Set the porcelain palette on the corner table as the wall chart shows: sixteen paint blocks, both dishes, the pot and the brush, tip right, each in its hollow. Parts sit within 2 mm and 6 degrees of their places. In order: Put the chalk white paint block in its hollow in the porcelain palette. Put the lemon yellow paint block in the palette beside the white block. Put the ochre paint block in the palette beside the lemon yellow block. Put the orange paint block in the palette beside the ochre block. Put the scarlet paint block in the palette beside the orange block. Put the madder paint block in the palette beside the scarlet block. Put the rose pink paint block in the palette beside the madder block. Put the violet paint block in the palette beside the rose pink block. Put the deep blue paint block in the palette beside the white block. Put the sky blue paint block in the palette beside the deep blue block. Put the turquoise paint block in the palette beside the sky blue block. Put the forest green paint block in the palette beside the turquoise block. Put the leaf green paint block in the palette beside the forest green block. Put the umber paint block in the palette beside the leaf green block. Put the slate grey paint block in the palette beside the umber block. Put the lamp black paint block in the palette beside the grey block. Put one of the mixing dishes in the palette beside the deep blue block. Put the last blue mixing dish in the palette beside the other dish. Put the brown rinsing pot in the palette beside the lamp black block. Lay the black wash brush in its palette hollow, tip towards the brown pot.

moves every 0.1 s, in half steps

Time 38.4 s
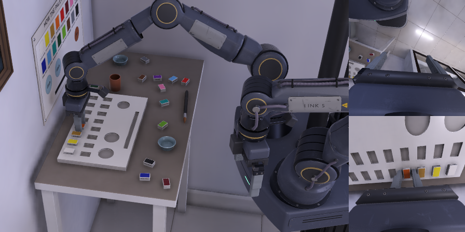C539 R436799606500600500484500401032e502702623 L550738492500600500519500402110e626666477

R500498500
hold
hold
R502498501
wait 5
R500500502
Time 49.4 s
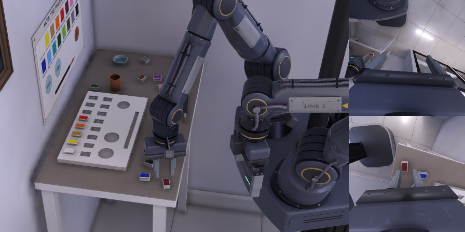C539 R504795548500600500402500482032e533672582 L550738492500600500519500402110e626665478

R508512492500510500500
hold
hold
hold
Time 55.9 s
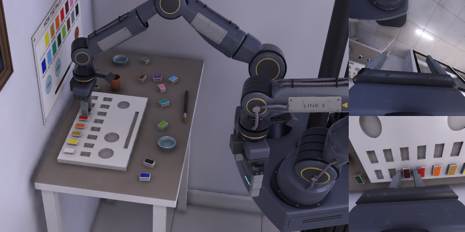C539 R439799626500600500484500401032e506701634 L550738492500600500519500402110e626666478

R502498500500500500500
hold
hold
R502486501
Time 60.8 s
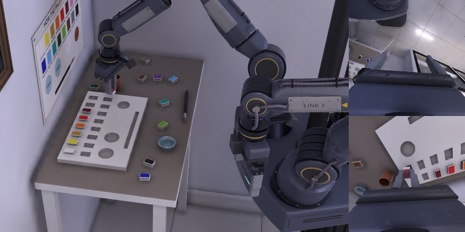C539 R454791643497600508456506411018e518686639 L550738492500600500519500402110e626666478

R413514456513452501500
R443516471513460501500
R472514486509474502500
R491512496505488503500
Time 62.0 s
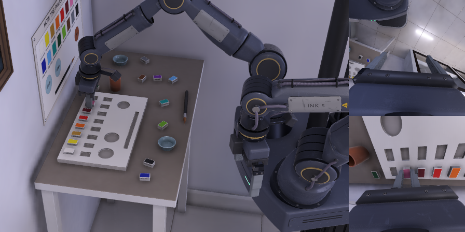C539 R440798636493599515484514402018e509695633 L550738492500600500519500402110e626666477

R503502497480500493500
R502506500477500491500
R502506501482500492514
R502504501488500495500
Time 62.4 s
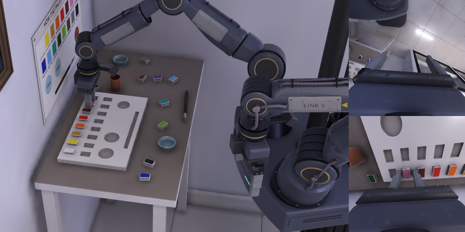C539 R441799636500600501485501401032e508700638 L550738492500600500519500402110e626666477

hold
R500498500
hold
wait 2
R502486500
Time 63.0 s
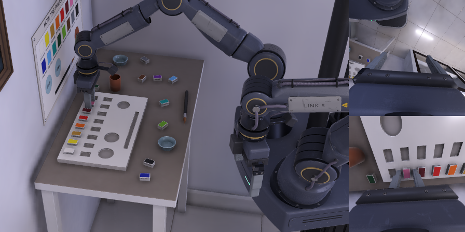C539 R440799636500600500485500401032e508701639 L550738492500600500519500402110e626666477

R505472503
R520456516500498500500
R541452531500494500500
R566454550500492500500e555448540
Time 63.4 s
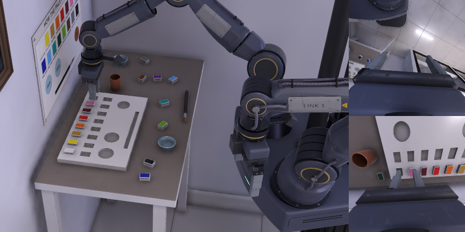C539 R446790640500600500487500401032e513694641 L550738492500600500519500402110e626666477

R584466564500490500500
R592480574500490500500
R594490574500490500500
R597496575500490498500
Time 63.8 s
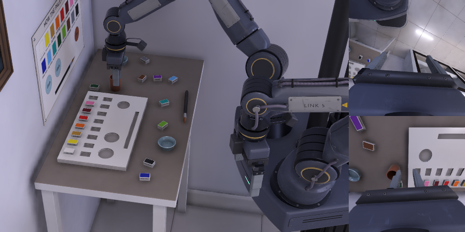C539 R464787655499600500494500400032e527684650 L550738492500600500519500402110e626666478

R597498575501490498500
R597500577502490500500
R597504575500490500500
R594516572500490500500
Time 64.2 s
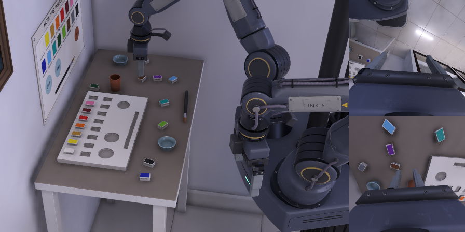C539 R484788670500600500502500400032e540678655 L550738492500600500519500402110e626666478

R589526567500490500500
R568534551500492500500
R543536533500492500500
R517528512
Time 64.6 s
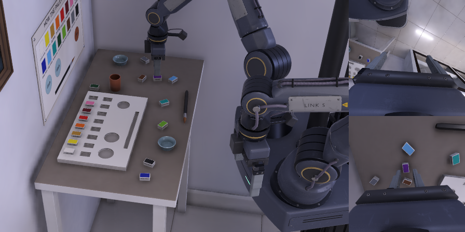C539 R496795680500600500508500400032e545678660 L550738492500600500519500402110e626666478

R507516504
R502506500
hold
hold
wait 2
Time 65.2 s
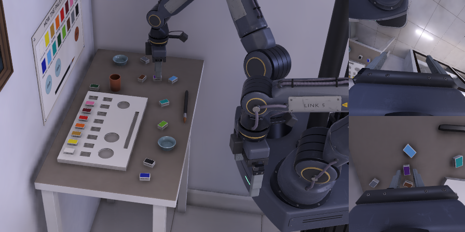C539 R496796680500600500508500400032e544679661 L550738492500600500519500402110e626666478

R500512498
R500524498
R501526498
R502516500500500500468
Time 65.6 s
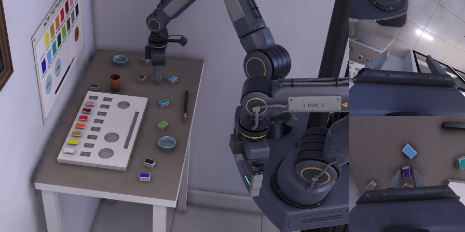C539 R496801680500600500508500400032e542681662 L550738492500600500519500402110e626666478

R502506500
hold
hold
hold
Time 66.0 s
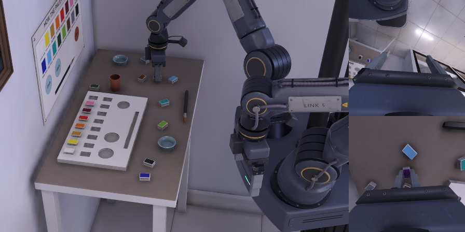C539 R496801680500600500508500400018e542682662 L550738492500600500519500402110e626666478

hold
R502496500
R502486500
R500474498
R485456489500502500500
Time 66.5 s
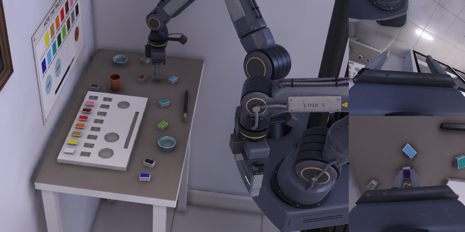C539 R495798680500600500508500400018e543680661 L550738492500600500519500402110e626666478

R468444479500504500500
R444444464500508500500
R424454451500510500500
R412468443500510500500e461512485
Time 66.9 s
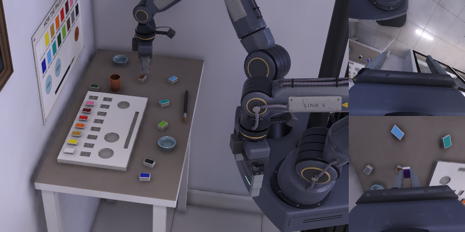C539 R483788672500600500502500400018e541678657 L550738492500600500519500402110e626666478

R407478441500510500500
R407488441505510503500
R407494441509510504500
R409500440510510506500
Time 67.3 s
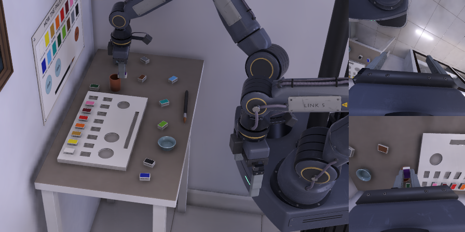C539 R463786660499600504495504400018e530682652 L550738492500600500519500402110e626666478

R407506441510510506500
R410516444510510508500
R414526445512510507500
R439532460512508507500
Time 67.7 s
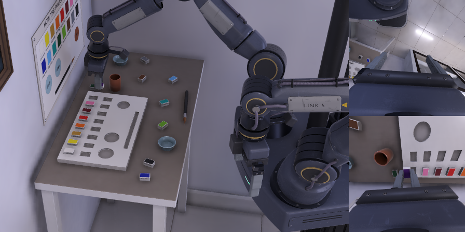C539 R445790648496599511487511401018e517690643 L550738492500600500519500402110e626666477

R460534473510508506500
R484526492507506504500
R496514499503502503500
R502506501
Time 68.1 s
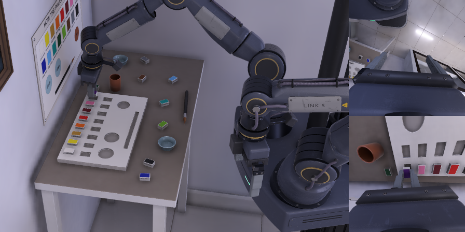C539 R441795646493599516484514402018e511694638 L550738492500600500519500402110e626666477

hold
hold
R502498500
R502500500502500500504
R502506500
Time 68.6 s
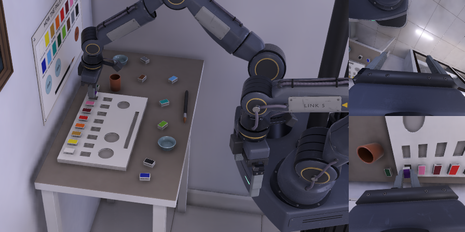C539 R441795646493598516484515402018e511694638 L550738492500600500519500402110e626666477

R502512500
R503512497498500500500
R505506495496500501500
R505502495489500497500
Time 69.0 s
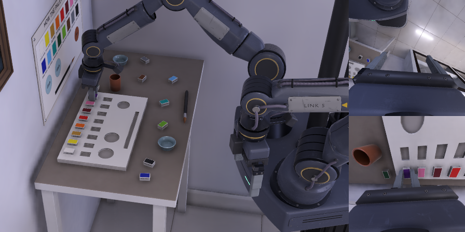C539 R442798645493599515484513402018e510696638 L550738492500600500519500402110e626666477

R503502497480500493500
R502506500477500491500
R502508500482500492514
R502504500488500495500
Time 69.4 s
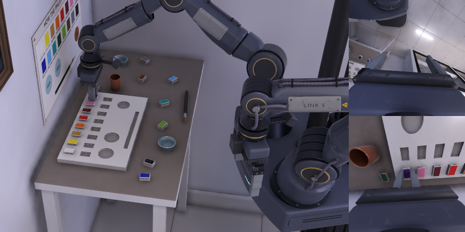C539 R442799646499600501484500401019e510700643 L550738492500600500519500402110e626666477

hold
hold
hold
hold
R500486502
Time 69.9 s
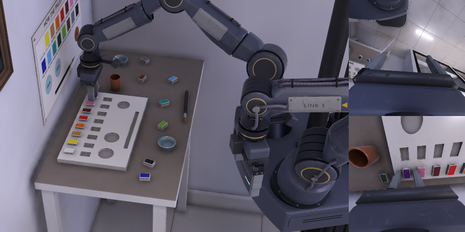C539 R442799646500600499484499401032e510701644 L550738492500600500519500402110e626666477

R503474497
R511464479500498500500
R525466453
R541476424500496500500e520454481
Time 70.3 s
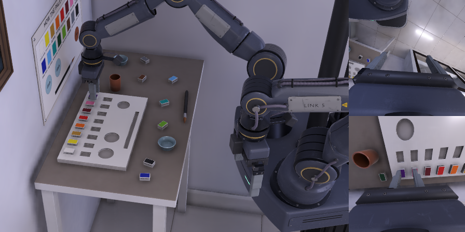C539 R445793640500600500485500401032e512696643 L550738492500600500519500402110e626666477

R553486398500496500500e520452472
R560494386500496500500e518456465
R561498388500496500500e513462460
R561498386500496500500e510466458
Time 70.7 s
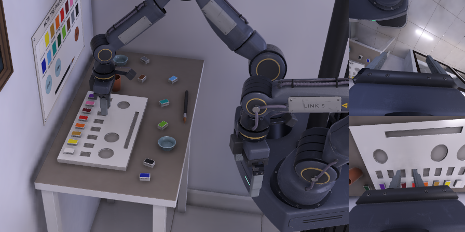C539 R457792617500600500489500401032e516686636 L550738492500600500519500402110e626666477

R561498386500496500500
R560498384500496498500
R559498389500496498500
R560498386500494500500
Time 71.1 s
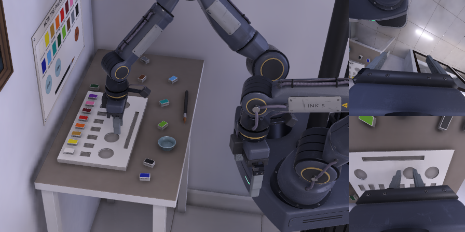C539 R468792593500600500491500400032e517681626 L550738492500600500519500402110e626666478

R562498386
R560498386500496500500
R560500386498496499500
R560504386498494499500e497500437
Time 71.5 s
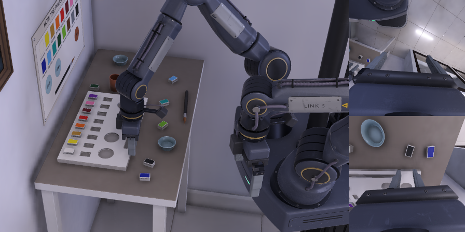C539 R481792569500600500495500400032e518678612 L550738492500600500519500402110e626666477

R556508393e497506437
R545512417500496500500e496510443
R531516443
R514516474
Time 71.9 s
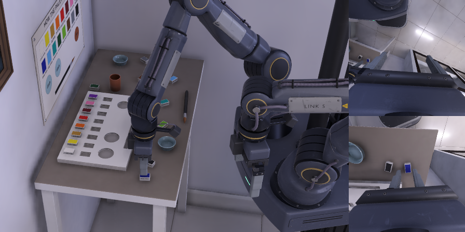C539 R489795554500600500497500400032e518680601 L550738492500600500519500402110e626666477

R506512490
R502506501
hold
R500500502500498500500
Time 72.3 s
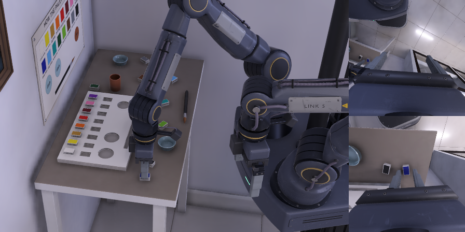C539 R489796553500600500497500400032e517680599 L550738492500600500519500402110e626666477

hold
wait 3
R501498504
hold
hold
